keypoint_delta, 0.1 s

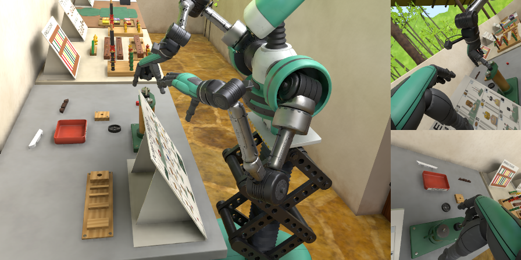R -131 480 1228, 1 100 -1, -88 1 48, 71, tips 15 -12 123, 15 105 124, 6 44 75, -10 40 66, -21 39 59. L -19 419 982, -40 80 45, 53 60 -59, 96, tips 15 12 123, 21 -106 124, 4 -106 125, -13 -107 122, -28 -104 102. Base. Camera 1536, 3 46 89, 100 -7 0

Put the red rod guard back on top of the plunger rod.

R495507520490501510512501492t500511501i500489501m500500499r500500500l500500499 L500500500 B500500500
